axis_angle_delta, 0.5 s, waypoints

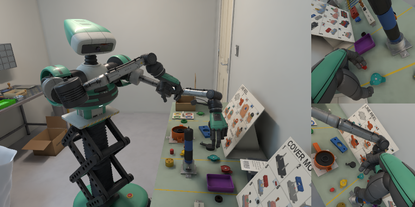R 487 101 303, 0 1 -100, 52 86 1, 38, tips 15 20 124, 24 73 126, 6 74 125, -10 40 66, -21 39 60. L 678 172 99, -1 0 -100, -59 81 1, 54, tips 15 -12 124, 24 -81 126, 6 -81 125, -10 -40 66, -22 -39 60. Base. Camera 1037 -684 621, -60 73 -33, 78 62 -5

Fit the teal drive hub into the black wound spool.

right position: 0.0 0.1 -0.1; rotation: -0.36 0.81 0.47 0.1; gripper: 3.8; thumb: 0.0 0.1 0.0; index: 0.0 -0.1 0.0; middle: 0.0 0.0 0.0; ring: 0.0 0.0 0.0; little: 0.0 0.0 0.0
left position: 0.6 -0.3 -7.6; rotation: 0.02 -0.20 0.98 2.3; gripper: 5.4; thumb: 0.0 0.0 0.0; index: 0.0 0.0 0.0; middle: 0.0 -0.1 0.0; ring: 0.0 0.1 0.0; little: 0.0 0.0 0.0
base: 0.0 0.0 0.0
